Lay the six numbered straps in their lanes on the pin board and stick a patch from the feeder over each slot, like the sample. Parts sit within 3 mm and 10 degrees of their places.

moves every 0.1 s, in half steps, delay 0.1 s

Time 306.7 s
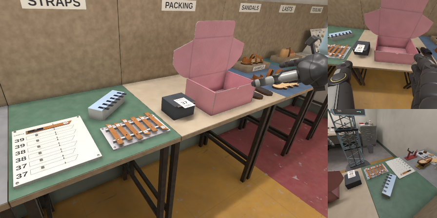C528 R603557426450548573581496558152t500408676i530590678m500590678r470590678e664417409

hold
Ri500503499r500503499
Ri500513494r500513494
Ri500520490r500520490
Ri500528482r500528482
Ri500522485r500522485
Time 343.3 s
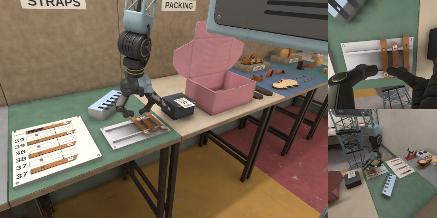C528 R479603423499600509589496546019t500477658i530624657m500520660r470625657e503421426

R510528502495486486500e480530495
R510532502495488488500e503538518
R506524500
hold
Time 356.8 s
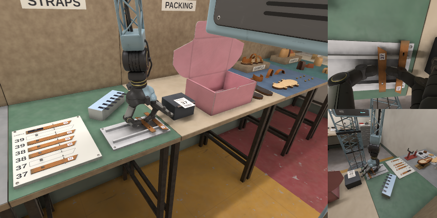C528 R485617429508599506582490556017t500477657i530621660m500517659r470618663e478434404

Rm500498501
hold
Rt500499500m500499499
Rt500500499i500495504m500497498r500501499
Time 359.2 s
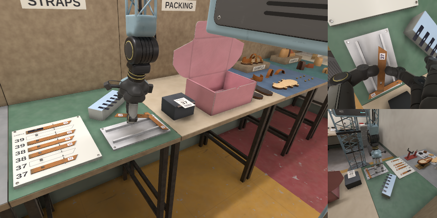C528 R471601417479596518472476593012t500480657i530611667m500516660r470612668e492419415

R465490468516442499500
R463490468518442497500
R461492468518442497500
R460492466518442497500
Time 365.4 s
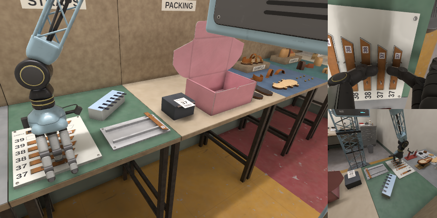C528 R420617376506599492556490418019t500478657i530623658m500520660r470624657e477452406

R510454506504510508500t500494500m500506500
R516450509505514512500
R519464511505516514500
R519472511505518516500
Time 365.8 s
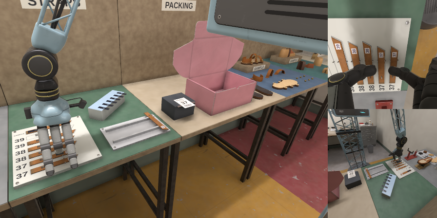C528 R423608378497600495548498413029t500473657i530623659m500525660r470625657e476437402

R519472513507518516500e472428421
R521472511507518514500e463434398
R523478511504514510500e460448384
R521482511502512508500e460466380
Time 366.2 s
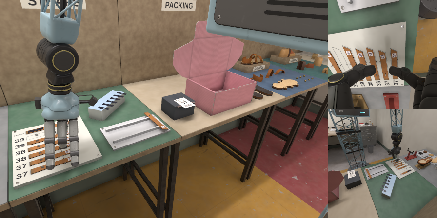C528 R427603381486599500537505407030t500472657i530623659m500526660r470625657e469423382

R519484515504512508500e464478380
R519484515504512508500e469488388
R517484515504512508500e478494409
R517484515506512508500e484496423
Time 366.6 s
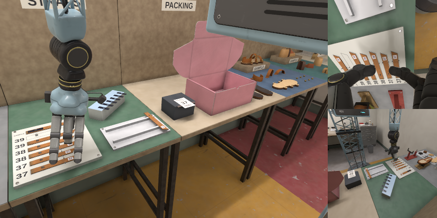C528 R430600384480598503529509405030t500472657i530623659m500526660r470625657e464420364

R519486515506512508500
R531484524504516510500
R556478541503528516500
R577472558505538520500
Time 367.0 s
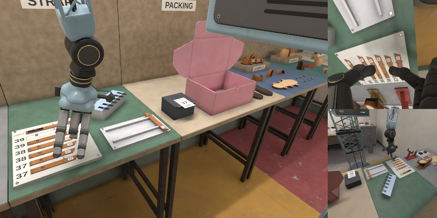C528 R438596390472596509513513402030t500472657i530623659m500526660r470625657e461420348

R587474566505538518500
R589484568501538512500
R591492568498538506500
R589496568496536504500
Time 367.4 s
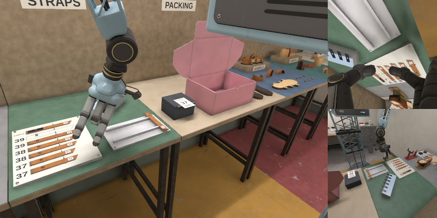C528 R457592404467593519483514402030t500472657i530623659m500526660r470625657e461421351

R589502566494536500500
R587508566488538495500
R585514566484538493500e529498600
R581520566482538491500e526508585
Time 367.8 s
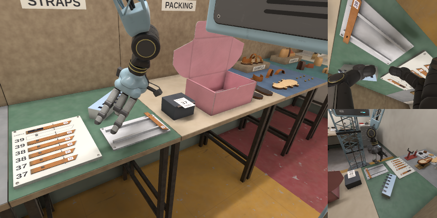C528 R475594419474595520457507410030t500472657i530623659m500526660r470625657e465421371

R575528560479540487500e532512592
R569534553475542485500e545508606
R554534543475536487500e547508600
R537530530479528489500e548506590
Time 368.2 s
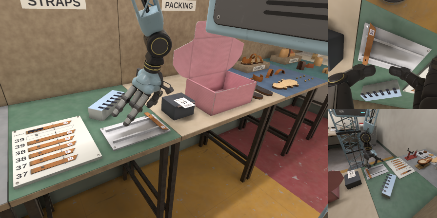C528 R490600430488599509433499426030t500472657i530623659m500526660r470625657e473424391

R523526519482524491500e550504585
R521530517482524491500e550510581
R517536515484520491500e547518572
R512534511490514494500e535524556
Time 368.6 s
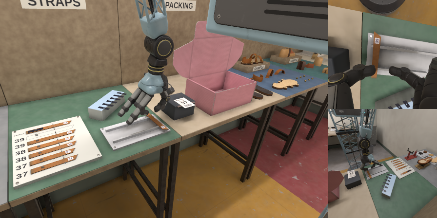C528 R494606433494600500422495437030t500472657i530623659m500526660r470625657e481425404

R506522504494508498500
hold
R500500498500500500500
hold
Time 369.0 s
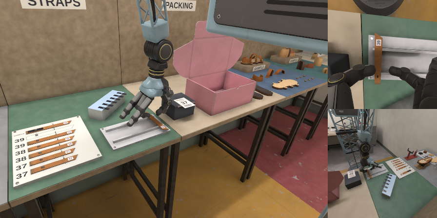C528 R495610435496600497419495441030t500472657i530623659m500526660r470625657e486429412

hold
R504516504
R508530506
R506534504
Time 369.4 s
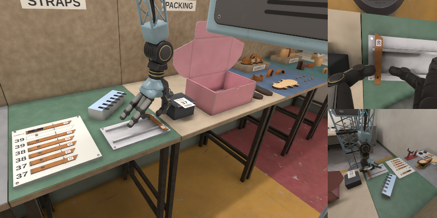C528 R495612435496600497419495441030t500472657i530623659m500526660r470625657e485430412

R502526502
R500514500
hold
hold
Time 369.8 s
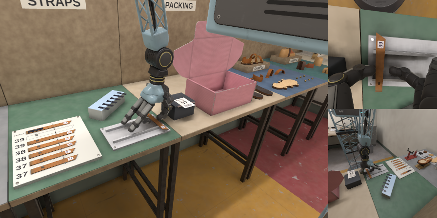C528 R496617435496600497419495441030t500472657i530623659m500526660r470625657e485435413

hold
Rt500505501i500502498m500496500
Rt500507501m500493500
Rm500490500
Rt500504500m500495500
Rt500503500m500495500
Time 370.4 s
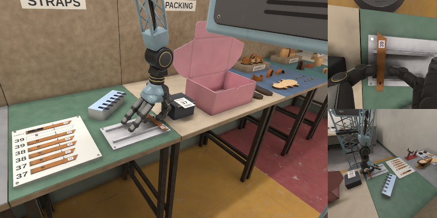C528 R496617435496600497419495441020t500477658i530622659m500520660r470625657e485435413

Rm500497500
Rt500503500
Rt500499500m500499500
Rt500501498i500501499m500497498r500498501
Ri500498501r500496504
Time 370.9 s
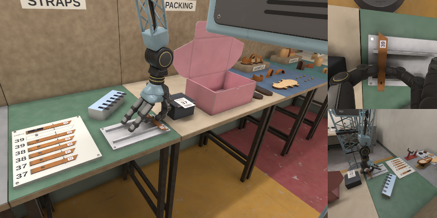C528 R496617435496600497419495441013t500479658i530622659m500516660r470624658e485435413

Rt500502499i500497503m500496499r500494505
Ri500497502m500497499r500492506
hold
Ri500499500r500494504
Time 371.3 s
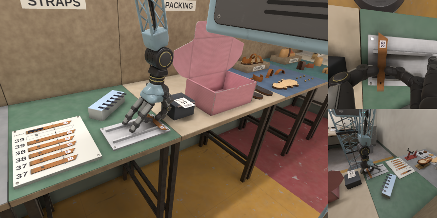C528 R496617435496600497419495441012t500480657i530617663m500515660r470617663e485435413

Ri500495503r500495503
R498490500502498500500i500494504r500496503
R492468498504492502500
R482456493510486506500e470466451
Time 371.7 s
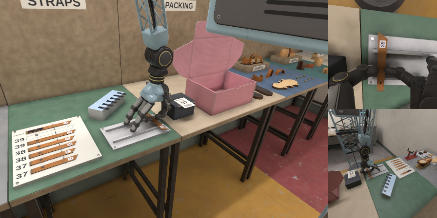C528 R495614435495600498421495439012t500480658i530612666m500515660r470611667e484432411

R475458489514480509500e452476426
R467464488518476509500e439490405
R462466490520474509500e435498395
R451466488522472509500
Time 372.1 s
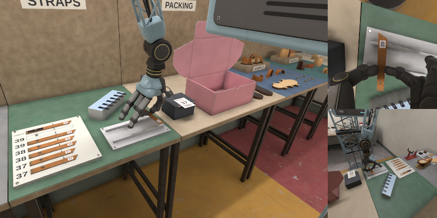C528 R489606433489599507431497428012t500480658i530611667m500515660r470611668e476429399

R441468481521470511500
R431472477521468511500
R419474476522466509500
R407476473520466509500e460518376
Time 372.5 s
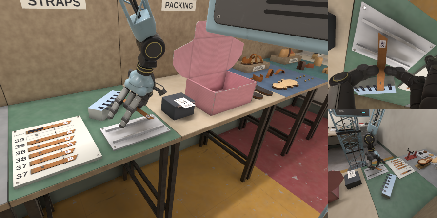C528 R474599429478596519452506413012t500480658i530611667m500515660r470611668e462431368

R399482471518466509500e469518390
R399486469516466507500
R401492473514468503500
R401496471510468500500
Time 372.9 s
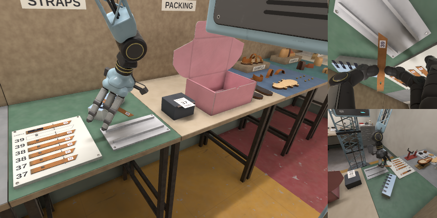C528 R452596423469592522474514404012t500480658i530611667m500515660r470611668e457433349

R399500471506468498500
R399504473504468494500
R399510473502466490500
R407512475501468488500
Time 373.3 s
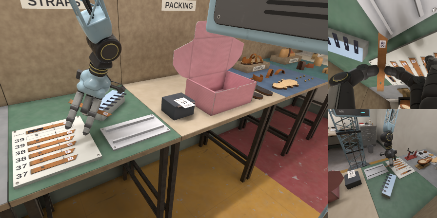C528 R430597416468593518499518402012t500480658i530611667m500515660r470611668e457433346

R427512480499474488500e506494538
R445512487497480488500e506498540
R451510488497482488500e501510524
R452510490497480488500e492528492
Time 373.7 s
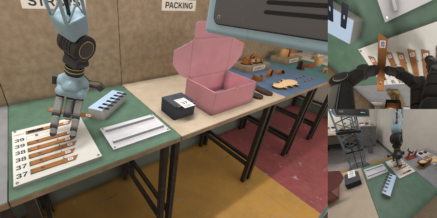C528 R418599413473595512515517403012t500480658i530611667m500515660r470611668e458432351

R453516488495478484500e484554461
R455522486493476482500e481576447
R455522488493476480500
R456526492491474478500
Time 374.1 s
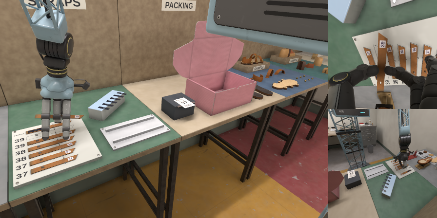C528 R407603410483598504533510406012t500480658i530611667m500515660r470611668e455442345

R460532494487472475500
R466538494485472473500i500499501m500496498
R476538497489478479500
R486536497493486488500
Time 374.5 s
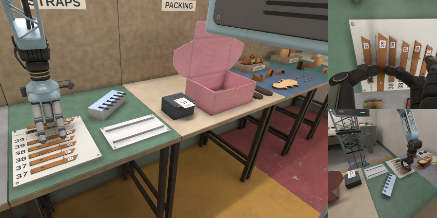C528 R399610408502600494552494415012t500480658i530611667m500515660r470611668e454462345

R494522500496492496500
hold
hold
hold
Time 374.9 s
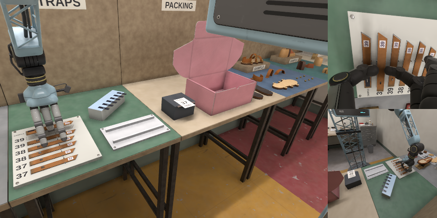C528 R398614408506599492556490418012t500480658i530610668m500514660r470611668e454471349

R498504498
R498508496
R498508496
R498506498
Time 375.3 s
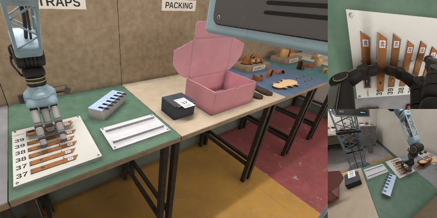C528 R398615407506599492556490418012t500480658i530610668m500514660r470611668e454472348

R500506500
R500506502
R500508502
R502508500
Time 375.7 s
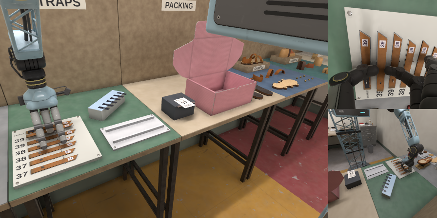C528 R398617407506599492556490418012t500480658i530610668m500514660r470611668e455473349

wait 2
R500500500
hold
Rm500497499
Rt500501500m500499500
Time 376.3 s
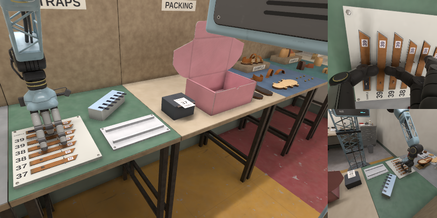C528 R398618407506599492556490418012t500480658i530610668m500514660r470611668e455474349

Rt500499500m500501500
hold
Rt500498500m500502500
Rt500498500i500501499m500502500r500501499
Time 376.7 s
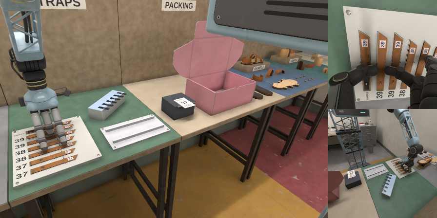C528 R398618407506599492556490418012t500479658i530610668m500515660r470611668e455474349

Rt500497500i500507495m500505500r500507495
Rt500499500i500510493r500510493
Ri500511492r500511492
Ri500508494r500507494
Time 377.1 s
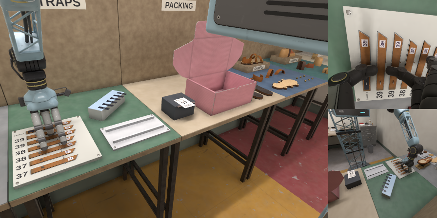C528 R398618407506599492556490418019t500477658i530618663m500519660r470618662e455474349

Rt500501500i500504496r500504496
Ri500502498
Ri500503497r500502498
Ri500503497
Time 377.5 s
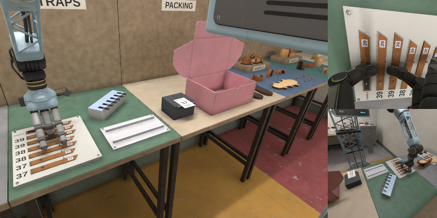C528 R398618407506599492556490418019t500477658i530621660m500520660r470623658e455474349

Ri500505496
R502496500t500498500m500502500
R502476502502504502500t500495500m500505500r500501500
R504452506504510506500t500491500i500501499m500508500
R509438512509526514500t500489500m500511500
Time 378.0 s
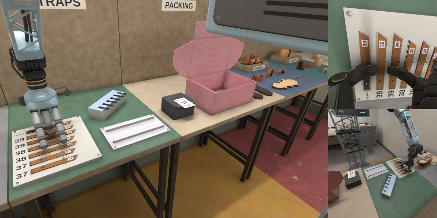C528 R398616408505600492555491417022t500476658i530625657m500522660r470624657e454472348

R519438519513540523500t500489501m500510500
R527440527515548527500
R532442536513552529500
R538450544509552528500t500498500
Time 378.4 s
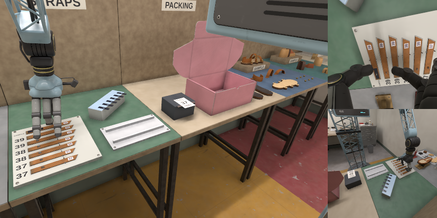C528 R401603412489599501532505405044t500465659i530625657m500533660r470625657e454452343

R542456550507552526500t500500499
R547462556503550524500t500500499
R547466558501546522500e521442559
R551470565499548520500e519458553
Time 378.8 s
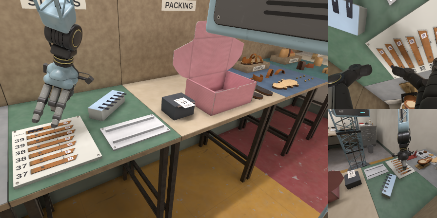C528 R410593423473595514491512401047t500464658i530625657m500534660r470625657e457434350

R557474573495552520500e516474545
R560478579491556520500e516482549
R564484585489556515500e521482565
R564490587487556511500e530480584
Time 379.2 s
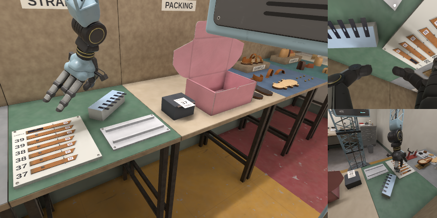C528 R423587440466591523449503414047t500464658i530625657m500534660r470625657e462426365

R562496583484554507500e541476600
R556500575484550505500
R545504562484542501500e547482594
R538506548486536499500e552484591
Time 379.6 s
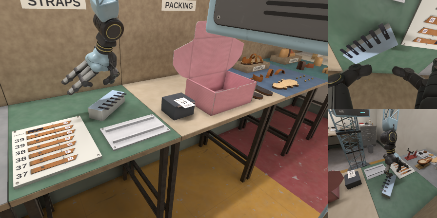C528 R436586457471592526420491441047t500464658i530625657m500534660r470625657e471422386

R534506544486532499500e556484589
R530506540488528499500e537498562
R524506533488526499500e507514520
R519510523488524497500e479530485
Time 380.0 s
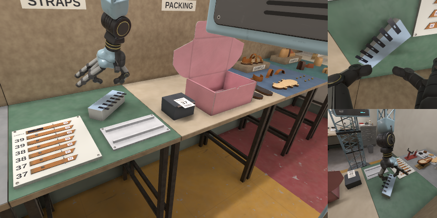C528 R442587466476594524410487459047t500464658i530625657m500534660r470625657e478421398

R517510523490522498500e467538468
R521510527490524498500e466544466
R525512531488530495500e460560460
R524516533484536493500e456582458
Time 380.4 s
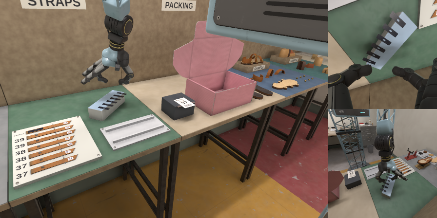C528 R446590471481596520404485477047t500464658i530625657m500534660r470625657e473428393

R522522533482542493500e463594468
R520528533482546491500e479590487
R519532529482546491500
R513534521486538493500
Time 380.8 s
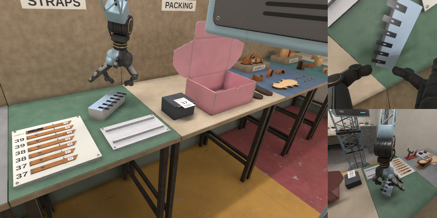C528 R452595479492599510401490512047t500464658i530625657m500534660r470625657e466450388

R507534512492526496500
R504522504496514498500
hold
hold
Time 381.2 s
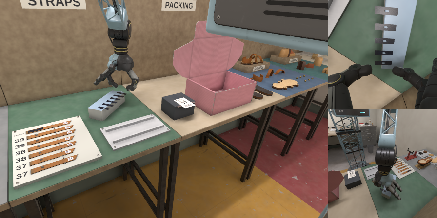C528 R453601481496600505404495529047t500464658i530625657m500534660r470625657e467457390

hold
R496512502
R494524504
R496530502
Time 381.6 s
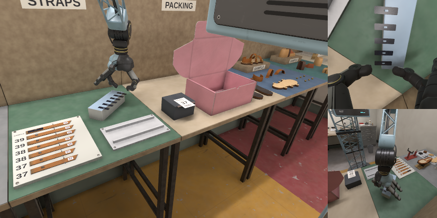C528 R453602481496600505405494529047t500464658i530625657m500534660r470625657e467458390

R498526502
R498520502
R500516500
hold
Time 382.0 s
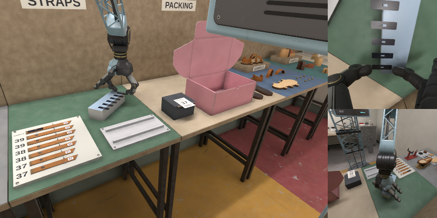C528 R452607482496600505405495529047t500464658i530625657m500534660r470625657e467463392

hold
Rt500501500m500499501
Rt500504500m500495501
hold
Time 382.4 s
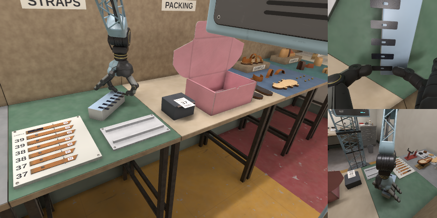C528 R452608482495600505405494529047t500464658i530625657m500534660r470625657e467463392

Rm500495500
Rt500499500i500499501m500498499r500499501
Rt500499500i500494505m500498499r500496504
Ri500493506r500493506
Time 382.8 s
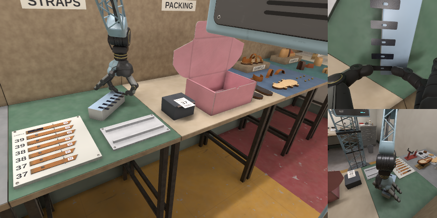C528 R452608482495600505405494529042t500466658i530624657m500531660r470625657e467463392

Rt500503499i500493506m500495499r500492506
Ri500492506r500494505
Ri500493505r500493505
Rm500496500r500493505
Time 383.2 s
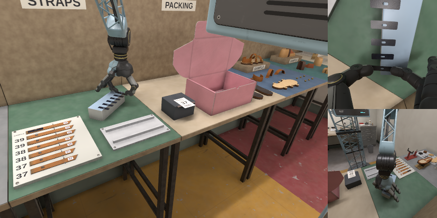C528 R452608482496600505405494529039t500467657i530615665m500529659r470617664e467463392

R498498500t500502500i500495504m500496499r500496503
R496484494504496502500i500495503r500496503
R489468485510492506500t500503500i500496502m500496499r500497502
R477460471515484513500i500500499r500498501
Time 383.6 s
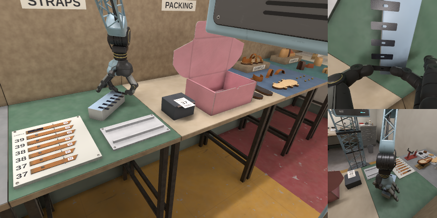C528 R451605480493599508404491526038t500467658i530608670m500528660r470610669e466459389

R468462458519480517500i500498501
R460468448519478515500t500503499r500499500
R457474442517480513500r500498501
R451478434517480513500i500498501r500497502
